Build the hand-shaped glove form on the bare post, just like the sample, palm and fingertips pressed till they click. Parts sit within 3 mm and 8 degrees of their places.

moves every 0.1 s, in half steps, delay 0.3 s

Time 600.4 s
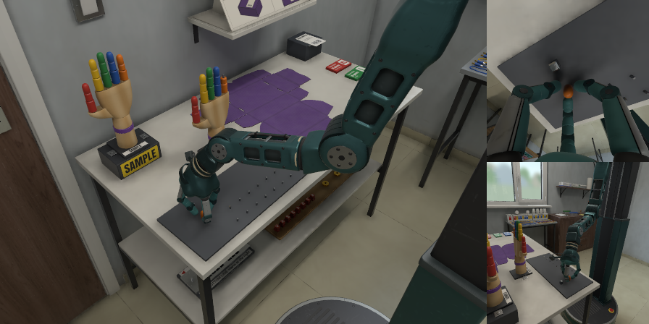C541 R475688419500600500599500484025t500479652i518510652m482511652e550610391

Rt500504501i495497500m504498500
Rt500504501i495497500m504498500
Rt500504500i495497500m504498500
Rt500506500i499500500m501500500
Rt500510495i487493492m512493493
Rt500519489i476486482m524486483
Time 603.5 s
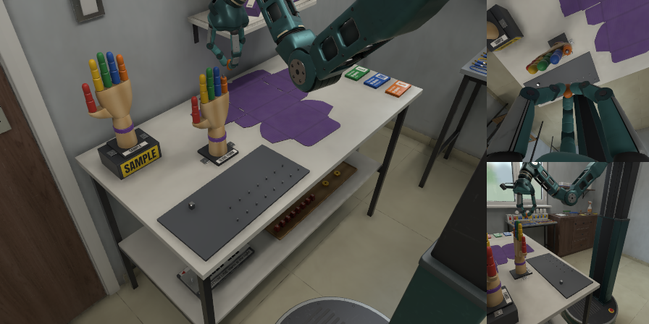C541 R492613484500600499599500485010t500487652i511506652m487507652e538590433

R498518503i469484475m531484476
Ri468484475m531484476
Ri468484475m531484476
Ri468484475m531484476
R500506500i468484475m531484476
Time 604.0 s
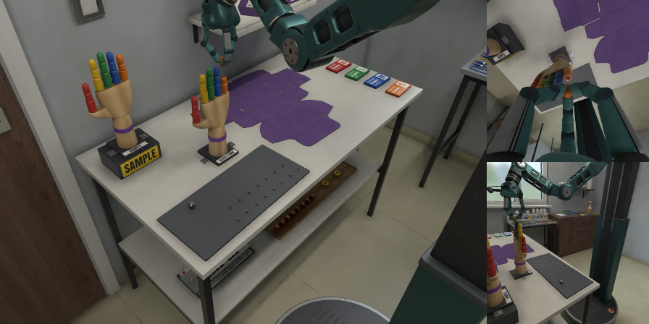C541 R487618494500600499599500485010t500487652i511506652m487507652e535584439

R497518500i468484475m531484476
R497530500i468484475m531484476
R498534499i468484475m531484476
R500536500i468484475m531484476
R500538500i468484475m531484476
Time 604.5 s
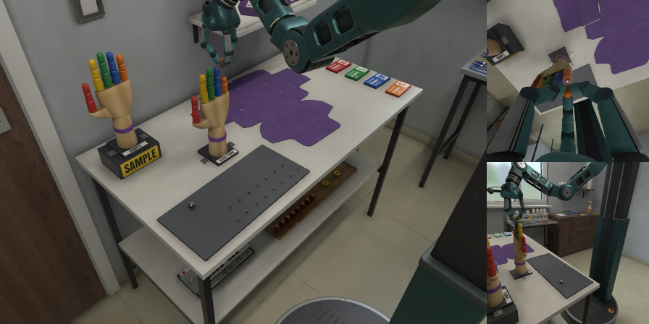C541 R487619495500600500599500485010t500487652i511506652m487507652e535585438

R501540498i468484475m531484476
R501544498500502500500i468484475m531484477
R500546500
hold
hold
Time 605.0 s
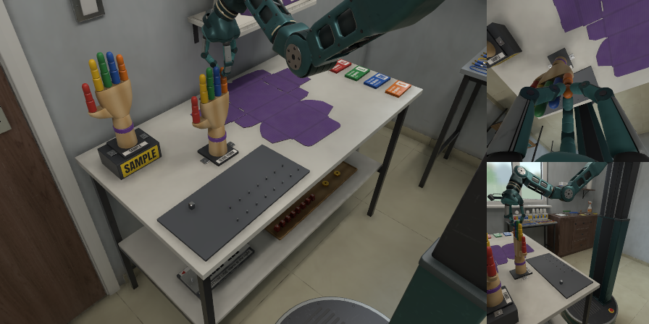C541 R487626495499600501599501485010t500487651i511506651m488507651e536586437

R500522500t500518490i476486484m523486485
R500508500t500506497i491495496m509495496
R499506502t500499500i500500501m500500501
R500504500i501500500m499500500
Rt500498499i501501499m499500499
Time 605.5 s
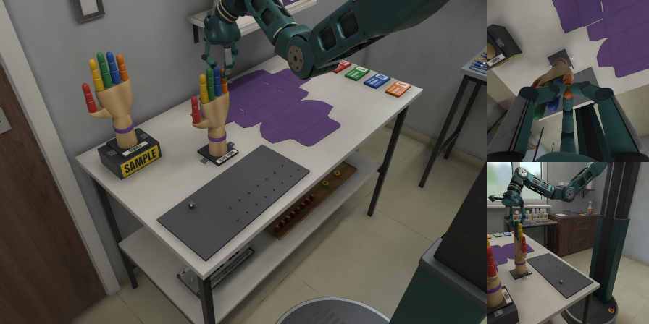C541 R487627495499600502599501484010t500487651i511506651m487507651e537587436

R500496500t500498500i501501499m499500499
R500476500t500494500i506503499m496502499
R503450500t500493501i508505500m494503501
R511424496i506504501
R524410486t500497501m498501501
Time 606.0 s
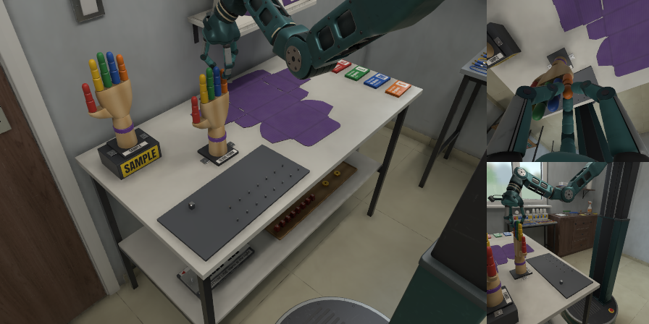C541 R487627495500600500599500484016t500484651i513508652m485509651e536587437

R542426460500502500500m499500501
R561458433
R569492417
R567510413
R562532412
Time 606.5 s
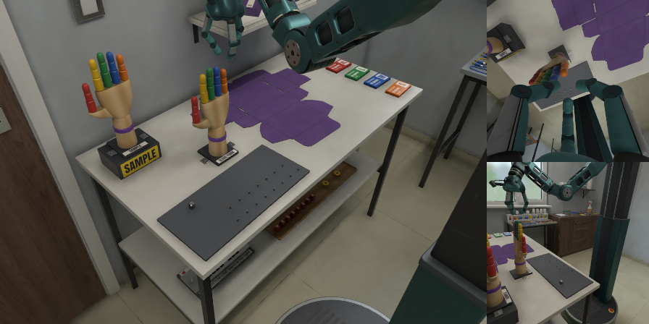C541 R492610491500600501599501483030t500477652i521512652m480512652e537586438

R557546412
R552558416
R548564421
R543564427498498499500
R538558433
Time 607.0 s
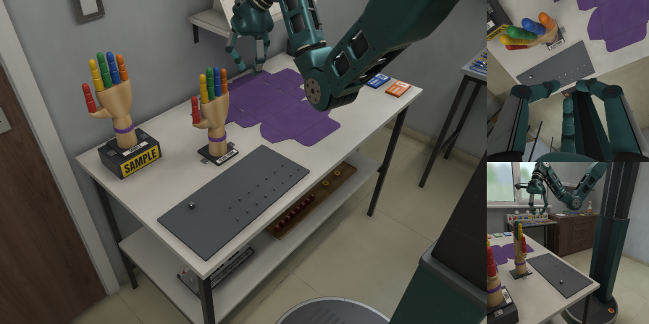C541 R508613470499600501599501483030t500477652i521512652m479512653e548600423

R529544451
R518528468
R508514486
hold
hold
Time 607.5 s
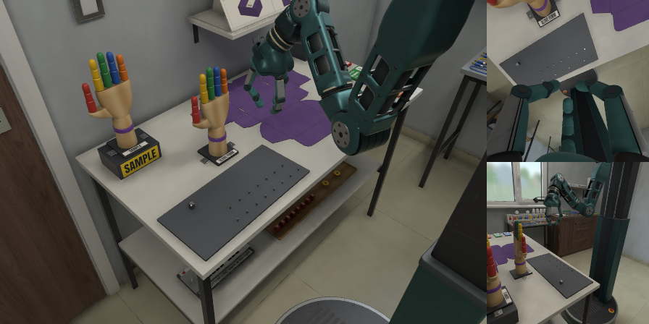C541 R518628452500600501599500484030t500477652i521512652m479512653e559610401

hold
hold
hold
hold
hold
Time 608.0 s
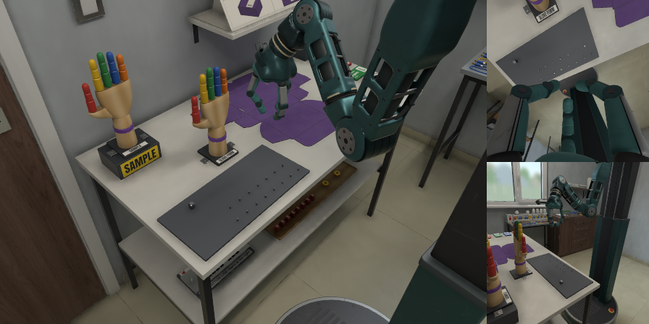C541 R519630450500600500599500484030t500477652i521512652m479512653e560610399

hold
hold
hold
hold
hold
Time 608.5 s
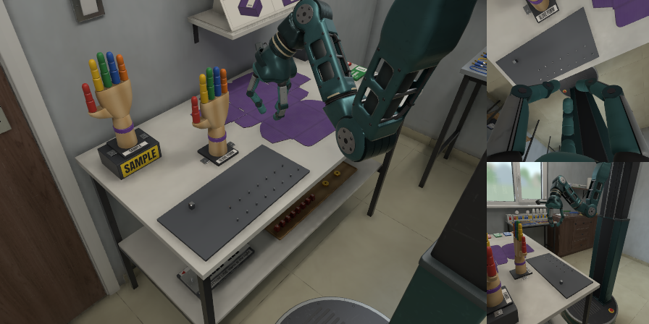C541 R519630450500600500599500484030t500477652i521512652m479512653e560610399

hold
hold
hold
hold
hold
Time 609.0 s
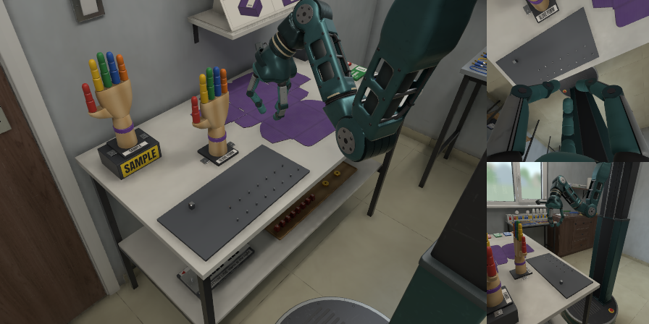C541 R519630450500600500599500484030t500477652i521512652m479512653e560610399

done
